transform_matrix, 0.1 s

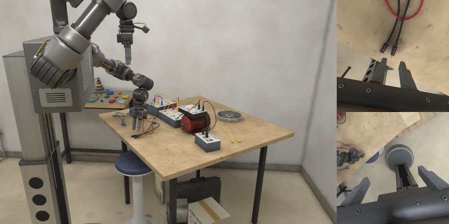R 312 55 524, 0 0 -100, 0 -100 0, 110. L 323 333 64, -17 -17 -97, 71 -70 0, 28. Base. Camera 367 -1183 709, 10 94 -34, 99 -10 0
right matrix: 1.000 0.001 0.001 0.312 0.001 -1.000 0.000 0.055 0.001 0.000 -1.000 0.524; gripper: 0.110
left matrix: 0.681 0.713 -0.168 0.323 0.693 -0.701 -0.169 0.333 -0.238 -0.002 -0.971 0.064; gripper: 0.028
base: 0.000 0.000 0.000

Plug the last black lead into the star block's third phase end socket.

right matrix: 1.000 0.001 0.000 0.312 0.001 -1.000 0.001 0.055 0.001 -0.001 -1.000 0.524
left matrix: 0.680 0.710 -0.181 0.324 0.687 -0.704 -0.180 0.333 -0.256 -0.002 -0.967 0.063
